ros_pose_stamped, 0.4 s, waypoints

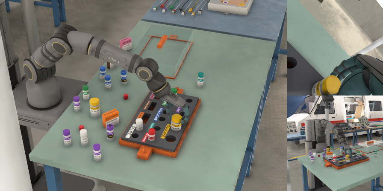R 644 -63 73, 0 0 -100, 100 0 0, 35, tips 13 16 104, 18 63 105, 3 63 105. Camera 1003 -1361 1120, -29 77 -58, 94 34 -1
pose: {position: {x: 0.6440, y: -0.0633, z: 0.0727}, orientation: {x: -0.707, y: -0.707, z: -0.001, w: 0.002}}
gripper: {position: 0.0347}
thumb: {thumb_x: 0.0128, thumb_y: 0.0156, thumb_z: 0.1043}
index: {index_x: 0.0177, index_y: 0.0625, index_z: 0.1051}
middle: {middle_x: 0.0032, middle_y: 0.0633, middle_z: 0.1052}

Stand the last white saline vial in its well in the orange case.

pose: {position: {x: 0.6115, y: -0.0822, z: 0.1067}, orientation: {x: -0.728, y: -0.686, z: -0.003, w: -0.001}}
gripper: {position: 0.0448}
thumb: {thumb_x: 0.0128, thumb_y: 0.0100, thumb_z: 0.1042}
index: {index_x: 0.0177, index_y: 0.0679, index_z: 0.1051}
middle: {middle_x: 0.0032, middle_y: 0.0683, middle_z: 0.1052}
